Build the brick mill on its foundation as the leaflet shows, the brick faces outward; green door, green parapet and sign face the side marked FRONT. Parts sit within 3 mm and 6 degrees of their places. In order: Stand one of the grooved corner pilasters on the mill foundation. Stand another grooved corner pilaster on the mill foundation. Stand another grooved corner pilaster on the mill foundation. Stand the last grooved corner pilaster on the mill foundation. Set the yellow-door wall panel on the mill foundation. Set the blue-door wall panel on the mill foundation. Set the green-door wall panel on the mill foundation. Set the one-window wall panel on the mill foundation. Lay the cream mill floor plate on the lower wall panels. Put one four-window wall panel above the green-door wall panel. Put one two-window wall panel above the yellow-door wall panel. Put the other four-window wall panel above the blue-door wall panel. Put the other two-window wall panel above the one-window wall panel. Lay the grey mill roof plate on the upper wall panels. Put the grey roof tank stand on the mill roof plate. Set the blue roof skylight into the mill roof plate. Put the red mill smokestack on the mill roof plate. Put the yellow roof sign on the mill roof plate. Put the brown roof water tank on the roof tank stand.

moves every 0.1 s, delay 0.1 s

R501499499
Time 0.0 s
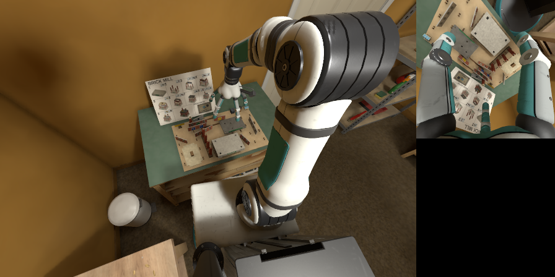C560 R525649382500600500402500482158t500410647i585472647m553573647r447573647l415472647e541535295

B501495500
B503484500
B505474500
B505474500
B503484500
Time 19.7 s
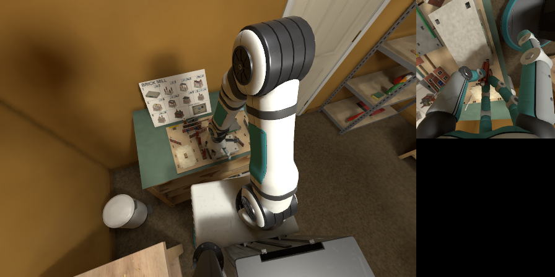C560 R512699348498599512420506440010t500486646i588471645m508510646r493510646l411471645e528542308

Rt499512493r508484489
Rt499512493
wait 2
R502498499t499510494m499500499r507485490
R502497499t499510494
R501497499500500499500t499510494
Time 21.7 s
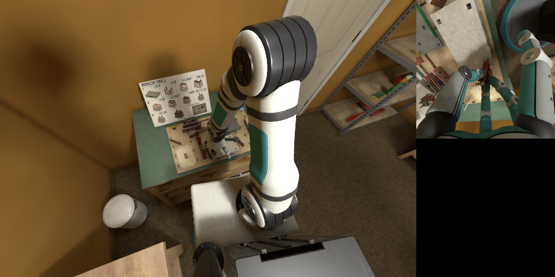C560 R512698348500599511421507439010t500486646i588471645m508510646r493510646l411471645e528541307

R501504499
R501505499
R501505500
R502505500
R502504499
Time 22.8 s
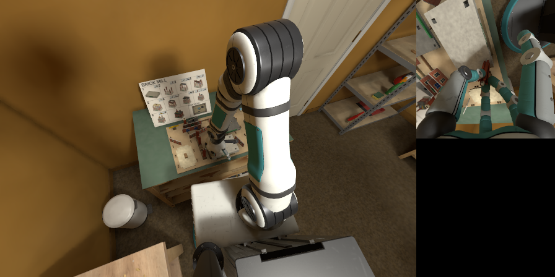C560 R512702348500599512421507439012t500485647i588471645m508510646r492511647l411471645e526544311

Rt500499500m500501500r500501500
Rm500501500
Rm501502500r500500499
Rt500499500r499500500
Rt500497500i502499499m502503500r498502500l498499499
R501498499t500492500i509497495m504506500r495507500l491497495
R501495499t500492500i513496492m505507501r494508500l487496492
R501491499t500495500i513496492l487496492
R501484500i512496492r498503500l485495490
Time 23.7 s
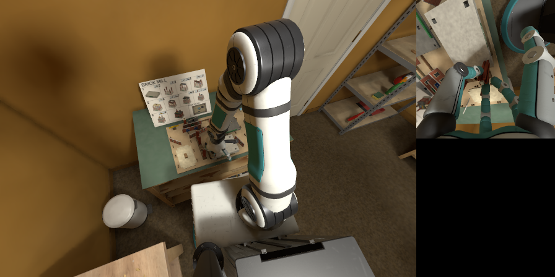C560 R512701348500599511421507439028t500477647i598468640m513517646r487518646l402468640e527543309

R501477501i509497494
R497474506500502501500i508498494l493498494
R491477512499504501500i506498495l497499497
R482485522497506501500
R476493531496508501500
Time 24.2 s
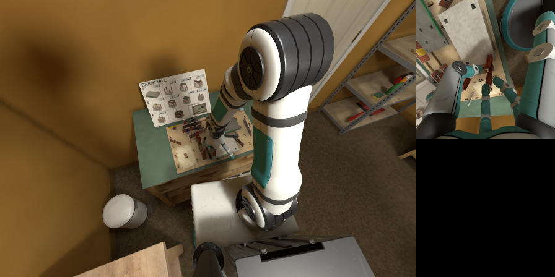C560 R509690352499599511419506442032t500476647i611464631m514519647r486519646l390464632e529539303

R471499538496510501500
R468503542496511501500
R468506541496511501500
R471508538496510501500
R477510530497508501500
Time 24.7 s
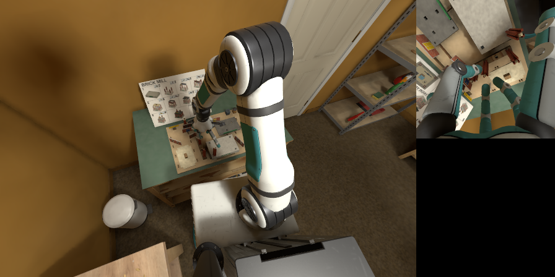C560 R492692372500600503409501458032t500476647i612464630m514519647r486519646l390464632e520549317

R484511521499506501500
R491509511
R497506504500501500500
R500503501
hold
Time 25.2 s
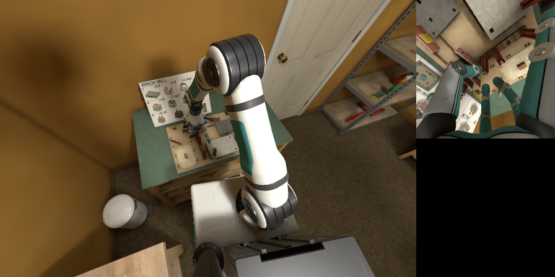C560 R485697380500600500406500465032t500476647i612464630m514519647r486519646l390464632e517555323

hold
hold
R501502499
R501505499
R501509499
R501512499
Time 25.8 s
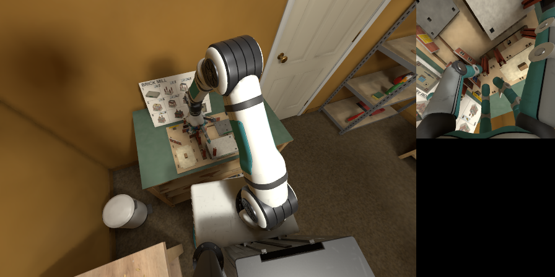C560 R485698380500600500406500465032t500476647i612464630m514519647r486519646l390464632e516557324

R501514499
R501513499
R501510499
R501506500
R501503500
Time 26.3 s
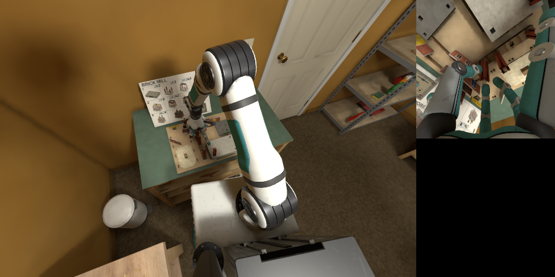C560 R485705380500600500406500465032t500476647i612464630m514519647r486519646l390464632e514560327

hold
hold
hold
Rt500504500m497496500r501498501
Rt500505500m496495500r502497501
Rt500505500r503496500
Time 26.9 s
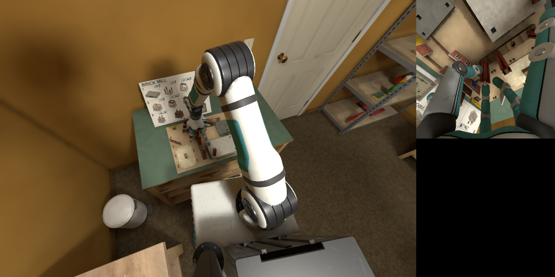C560 R485706380500600500406500465027t500479647i612464630m512516647r487518647l390464632e514561327

Rt500505500m496495500r503495500
Rt500505500m496495500r503495500
Rt500505500m496495499r503495500
Rt500505500m496494499r504495499
Rt500500499m499498499r503497499
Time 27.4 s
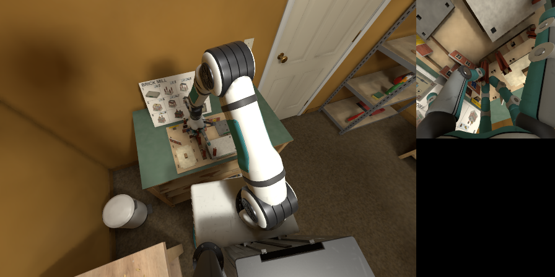C560 R485706380500600500406500465014t500485648i612464630m508511648r491513648l390464632e514561327

Rt500506496i499500501m496494496r504495497l498499498
Rt500513492i495501504m493490493r506492494l501500501
Rt500517490i494502505m491488491r507489492l504501503
Ri494502505l506502505
Ri494502505m492488491l506502505
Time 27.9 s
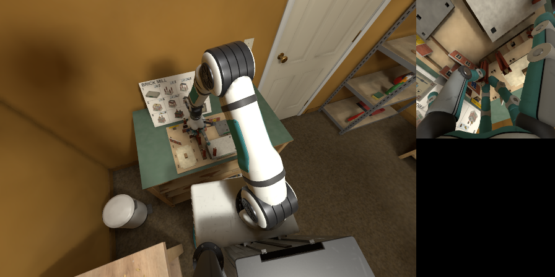C560 R485706380500600500407500465011t500486646i607465634m507510647r492511646l394465635e514561327

Ri494502505l506502505
Ri494502504m493488492
Ri494502504
Ri495502503r505490493
R501496499i494502504
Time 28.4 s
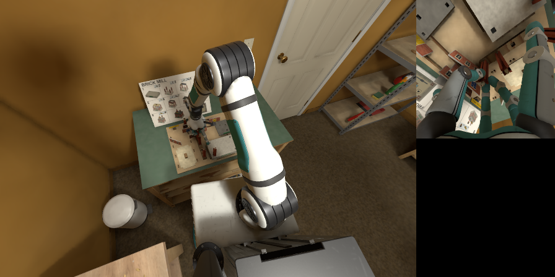C560 R485706380500600500407500464011t500486646i598468641m507510647r492511646l400467640e514561327

R501493499
R503487498
R506481497
R512477496
R521478492
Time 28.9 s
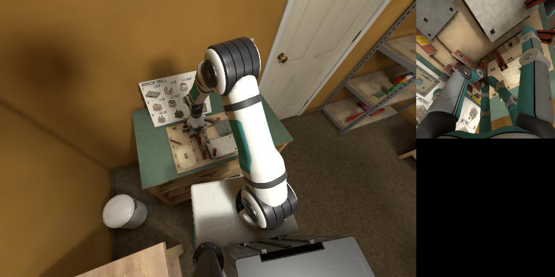C560 R487699379500600500407500464008t500488645i594469644m506507645r490511646l400467640e517556323

R531483489t500512493m495493495r510488492
R540489486t500508496m497497498r508491495
R544494485
R545496484
R546498484t500509495m496497497r507491494
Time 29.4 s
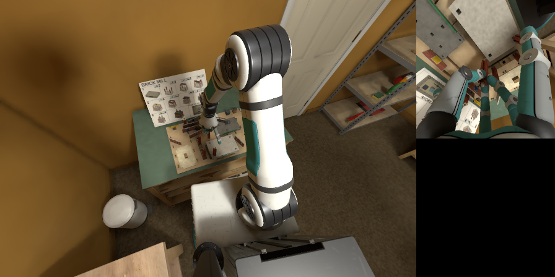C560 R507694373499600500406499465009t500488646i594469644m506507646r490511647l400467640e528547318

R546499484
R546500483m495497497r508490493
R546499483
R545500484t500511494m494496497r509489492
R544501485t500512493m493495496r510488491
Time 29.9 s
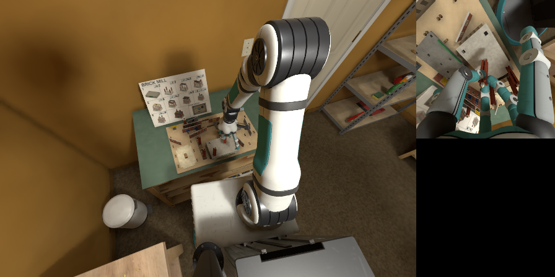C560 R531694365499600500407499465008t500488646i594469644m506507646r490511647l400467640e539543314

R538503487t500513492m493494495
R529505490500500500500r511487490
R519507492m493495495
R510506496t500508496m495498498r509490493
R503504498m495499498
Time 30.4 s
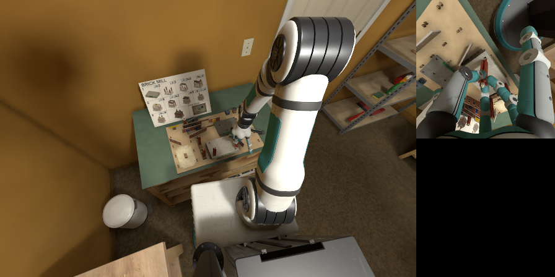C560 R545697361499600500407499464008t500488646i594469644m506507646r490511647l400467640e546543315

hold
hold
hold
R501499499500497500500
R502500499500494501500
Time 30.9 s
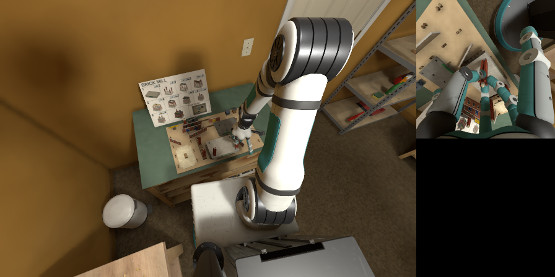C560 R545697361499600500407499463009t500488646i594469644m506508646r490511647l400467640e546544315

R502500498501491501500
R502500498501488502500t499508495m494499497r510490492
R501500498502487502500
R502500498502487502500t499509495r510489491
R502500498502487502500t499508495m494498497
